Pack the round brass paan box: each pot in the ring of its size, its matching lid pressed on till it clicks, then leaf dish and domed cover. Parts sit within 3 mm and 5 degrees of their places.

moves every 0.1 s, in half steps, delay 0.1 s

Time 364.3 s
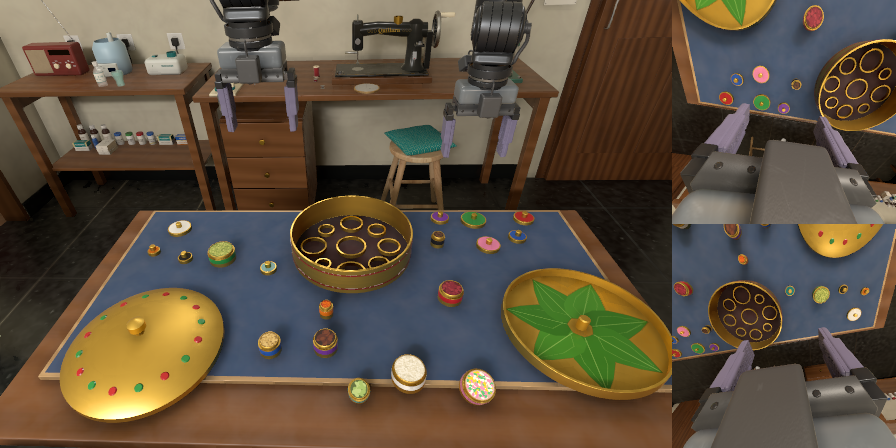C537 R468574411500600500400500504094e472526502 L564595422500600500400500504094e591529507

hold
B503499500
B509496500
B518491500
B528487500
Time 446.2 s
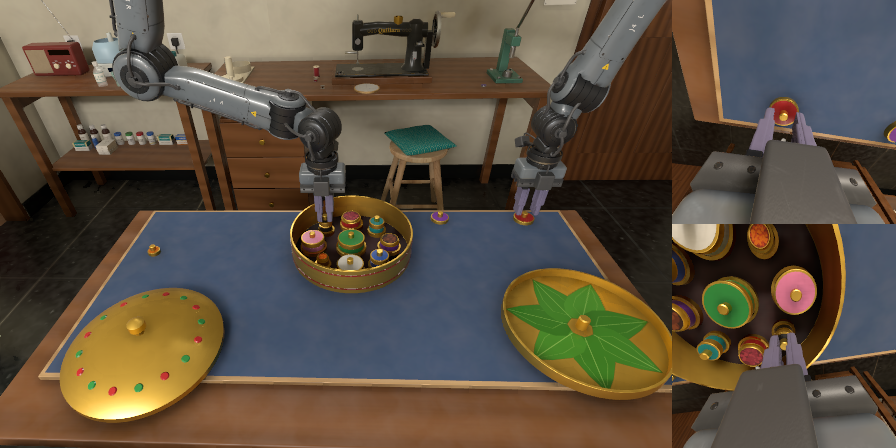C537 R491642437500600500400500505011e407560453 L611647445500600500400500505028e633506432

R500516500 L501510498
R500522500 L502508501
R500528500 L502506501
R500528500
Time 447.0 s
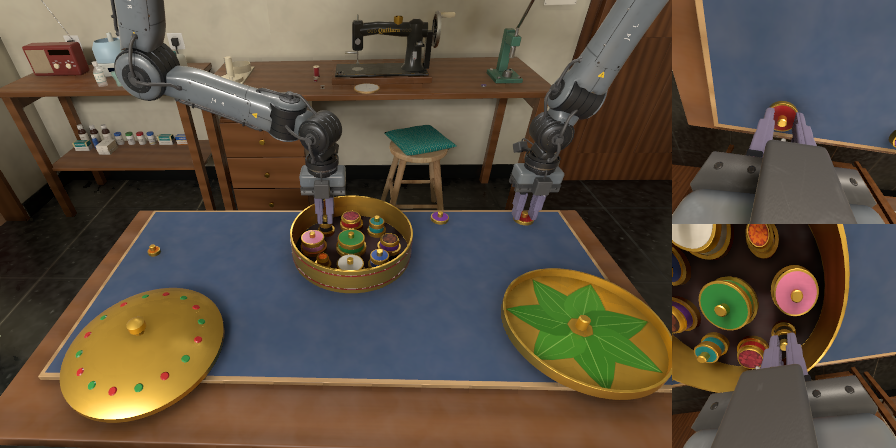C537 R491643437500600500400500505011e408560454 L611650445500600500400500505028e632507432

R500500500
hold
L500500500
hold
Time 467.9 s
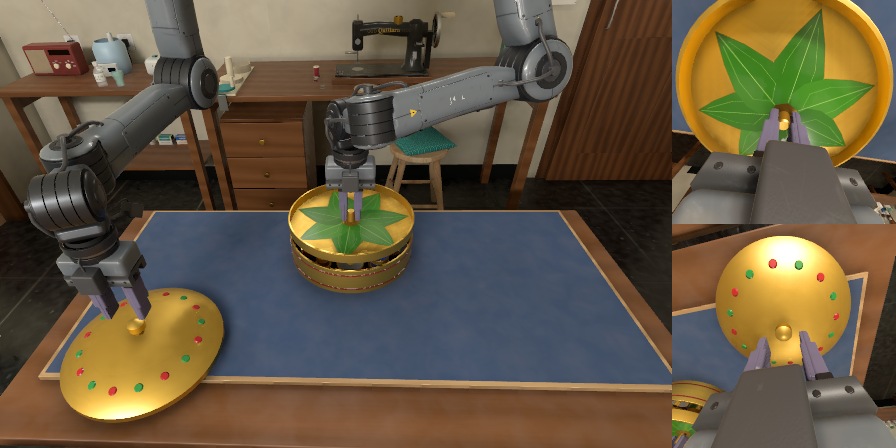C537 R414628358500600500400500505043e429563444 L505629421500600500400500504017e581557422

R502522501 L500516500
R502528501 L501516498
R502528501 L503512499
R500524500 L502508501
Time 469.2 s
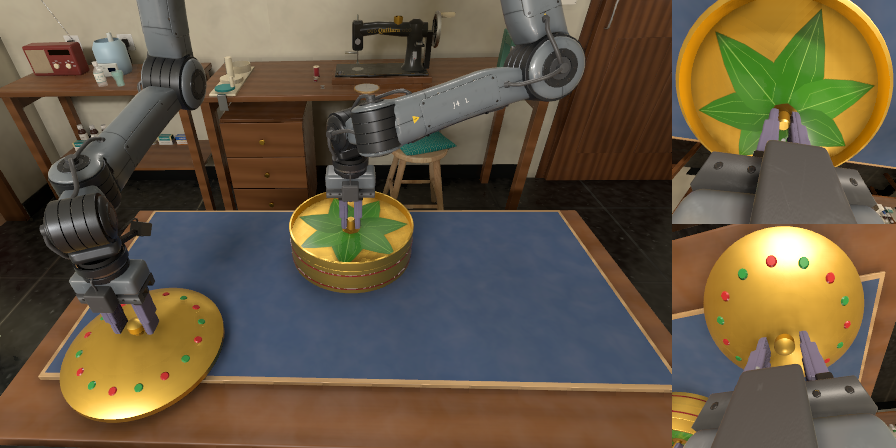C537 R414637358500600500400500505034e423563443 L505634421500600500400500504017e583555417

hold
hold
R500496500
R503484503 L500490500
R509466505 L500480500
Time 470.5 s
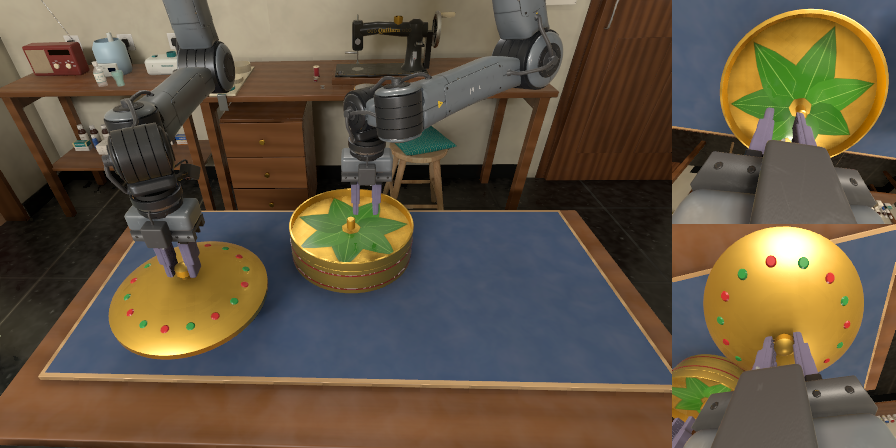C537 R439618375500600500400500505027e434561465 L517624419500600500400500504039e591554441

R582482555 L570494489500500500540e580450495
R582486557e467492527 L570496487500500500533e581444480
R582488557e463494514 L571496485e578438479
R584488555e461496503 L572498487
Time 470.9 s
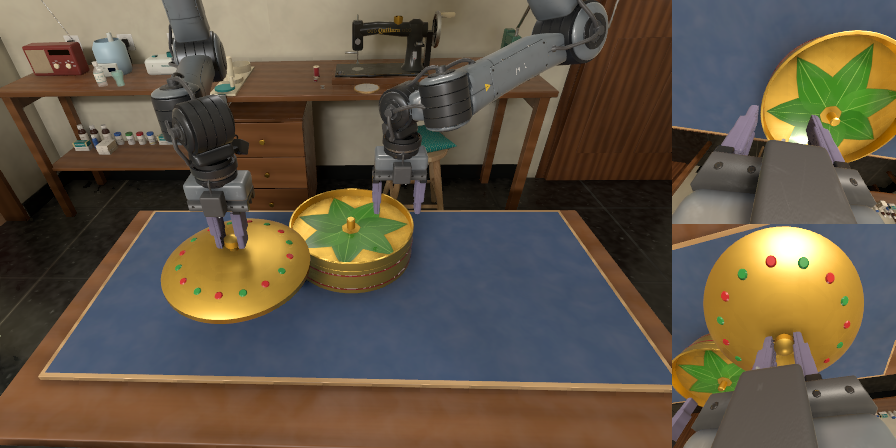C537 R457615388500600500400500505027e426559471 L533623416500600500400500505085e609542438

R584490555e465500492 L572500489
R584492557e471504481 L572500489
R584494557e478506473 L572502487
R584494557e487508466 L572504487
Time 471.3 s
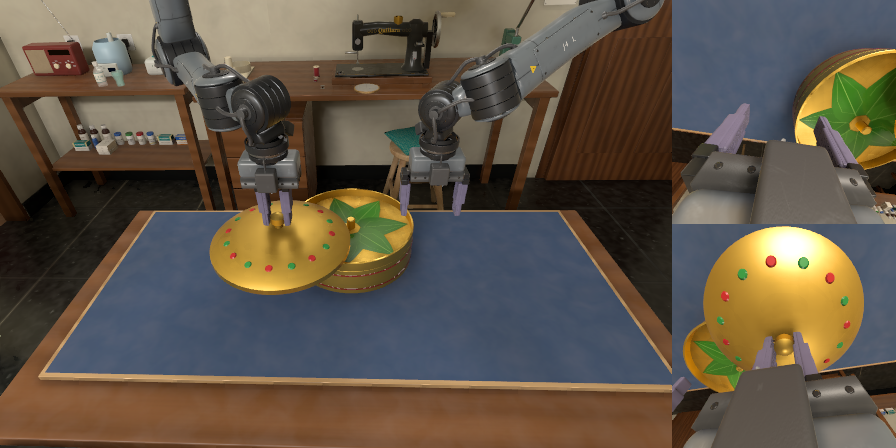C537 R476613401500600500400500505027e418559467 L549623414500600500400500505094e622527437

R584494557e499510461 L570504489
R584496557e511510462 L567506490
R579498553e522510463 L558508491
R572498549e527508467 L549508492
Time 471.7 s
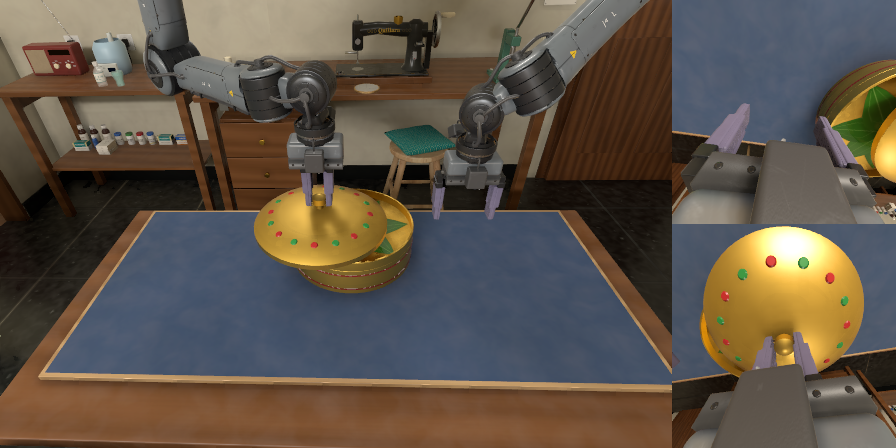C537 R495612414500600500400500505027e420562458 L564624412500600500400500505094e629515436

R553498536e523506476 L536508494
R536498523e518504485 L523506495
R517498512e511502493 L509504499
Re505500498 L502502501
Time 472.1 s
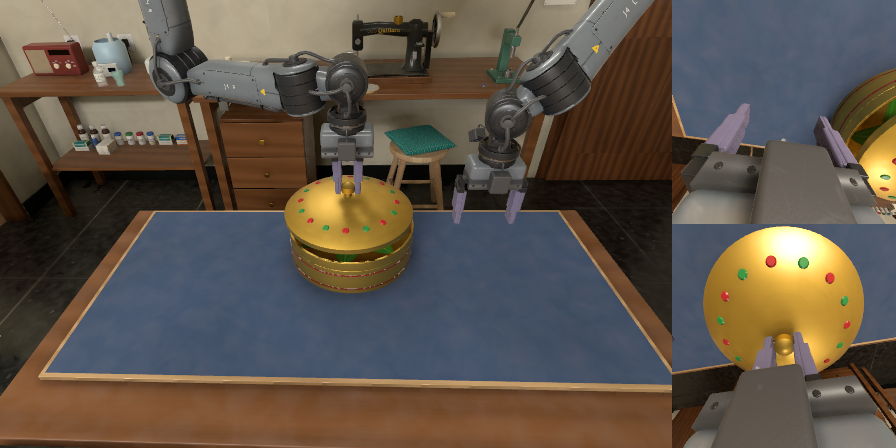C537 R505612421500600500400500505027e423563454 L571625410500600500400500505094e631511436

R501498498
R501498498 L500500500
hold
hold
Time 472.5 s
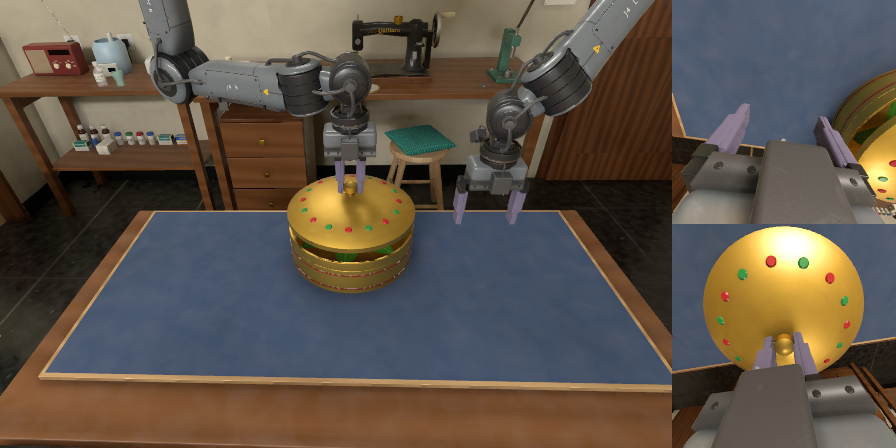C537 R505612421500600500400500504027e423563454 L571626410500600500400500505094e631511436

R500508500
R500520500
R498520499
R498516499
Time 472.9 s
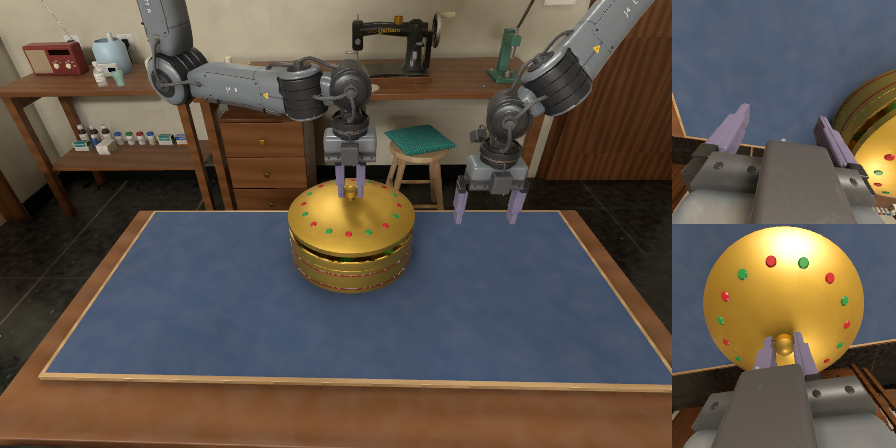C537 R505616421500600500400500505027e422563453 L571626410500600500400500505094e631511436

R500510500
R500506500
R500504500
R500508500500500500511
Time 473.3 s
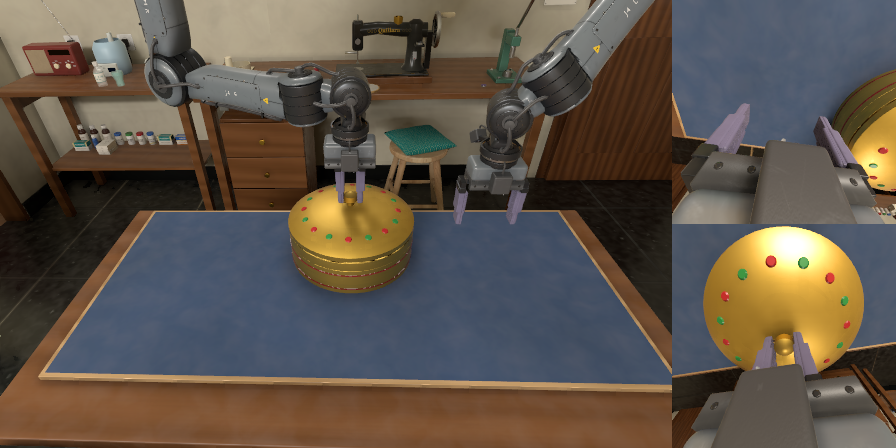C537 R505619421500600500400500504027e422563451 L571626410500600500400500505094e631511436

hold
hold
hold
R500498500
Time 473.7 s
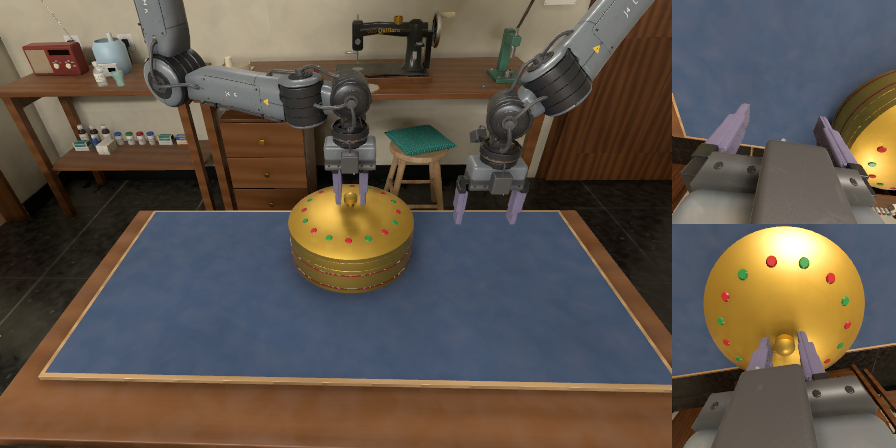C537 R505619421500600500400500505038e422563451 L571626410500600500400500505094e631511436

R500486500
R498468499
R492450499
R481440500
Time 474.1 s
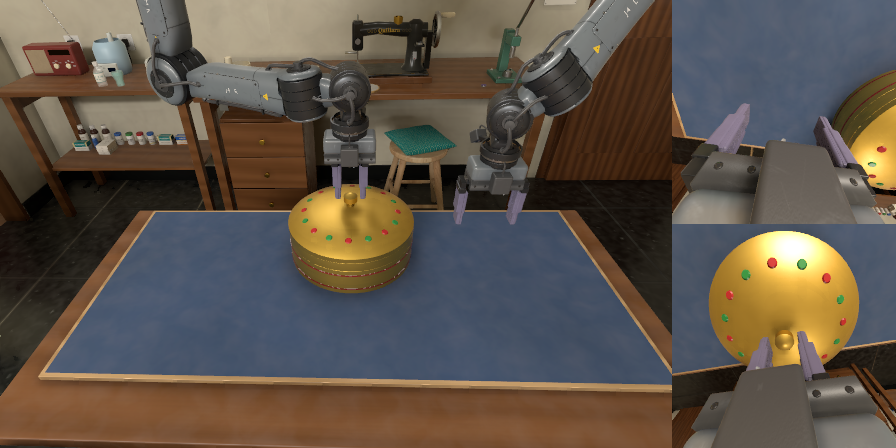C537 R505612421500600500400500505038e423562455 L571626410500600500400500505094e631511436

R458446498e488492547
R433460497499500502540e469486553
R413476495499500502540
R403490493500500500540
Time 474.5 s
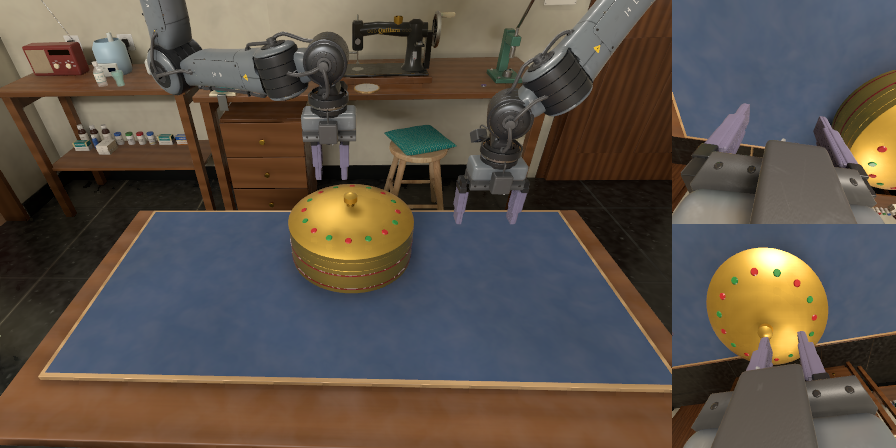C537 R491603420500600500400500504043e416559466 L571626410500600500400500505094e631511436

R401502492500500500540
R402508495499500502537
R403514493
R403518493
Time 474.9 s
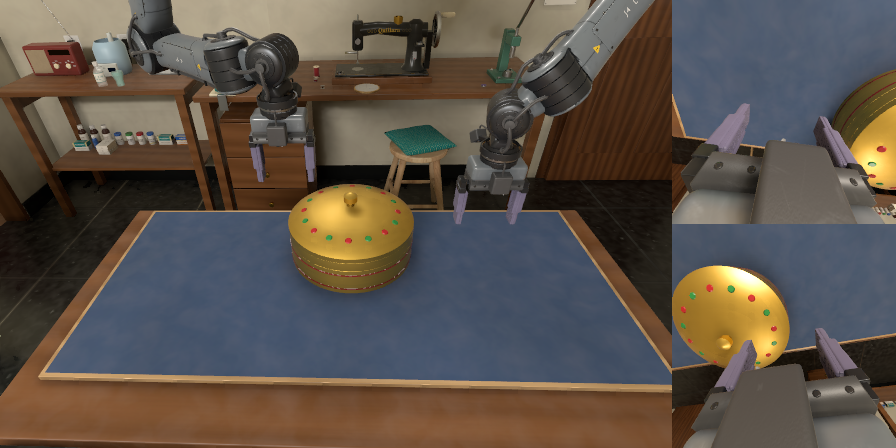C537 R469604419500600500400500504094e403551478 L571626410500600500400500505094e631511436

R405522494
R407524493e512460574
R415524493
R424524494
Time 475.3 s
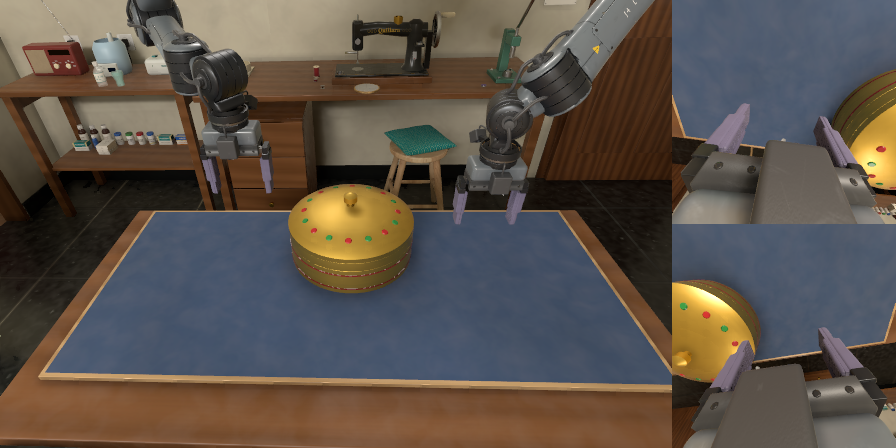C537 R448610417500600500400500504094e406542495 L571626410500600500400500505094e631511436

R440520496
R461514497
R480506497
hold
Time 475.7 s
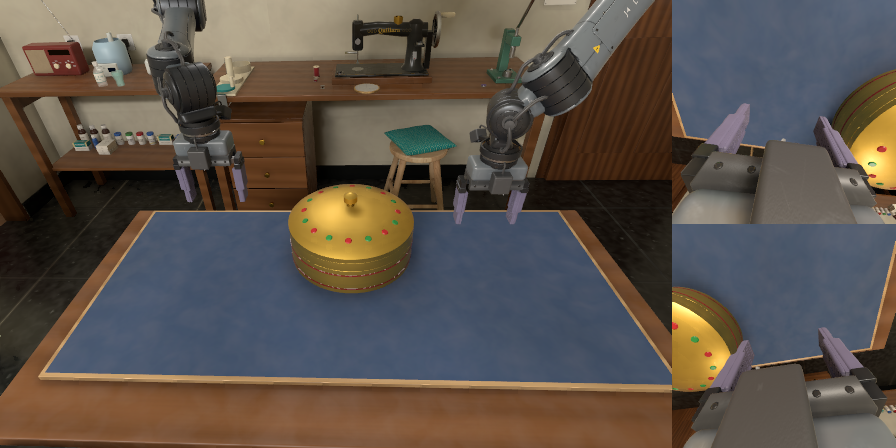C537 R439613417500600500400500504094e416540501 L571626410500600500400500505094e631511436

hold
hold
hold
hold
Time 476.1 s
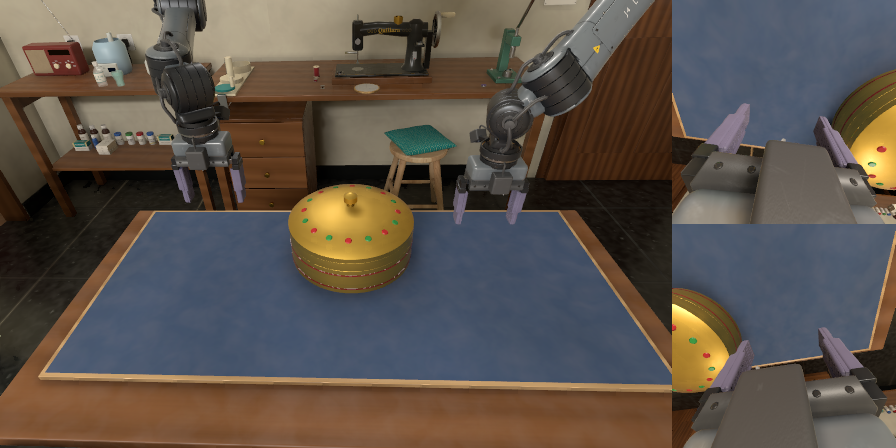C537 R439613417500600500400500504094e415540501 L571626410500600500400500505094e631511436

hold
hold
hold
hold
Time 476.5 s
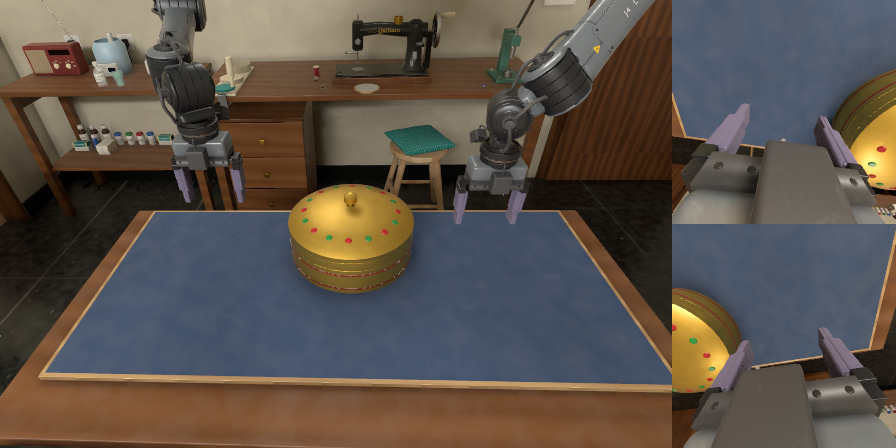C537 R439613417500600500400500504094e415540501 L571626410500600500400500505094e631511436

hold
hold
hold
hold
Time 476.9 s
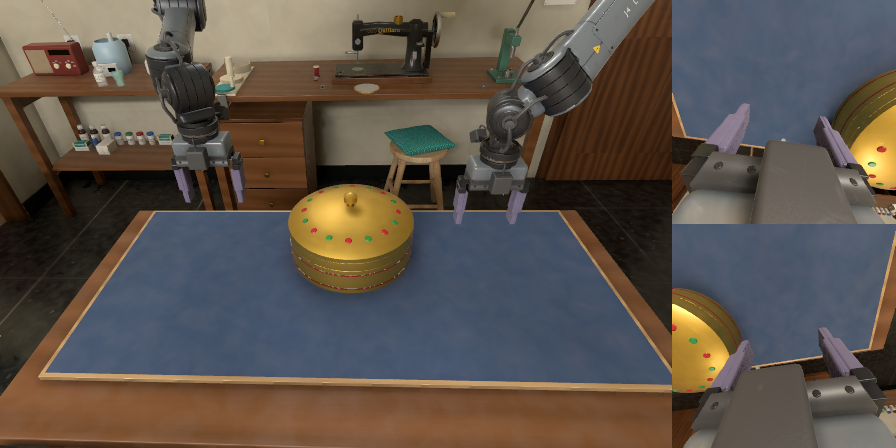C537 R439613417500600500400500504094e415540501 L571626410500600500400500505094e631511436

done
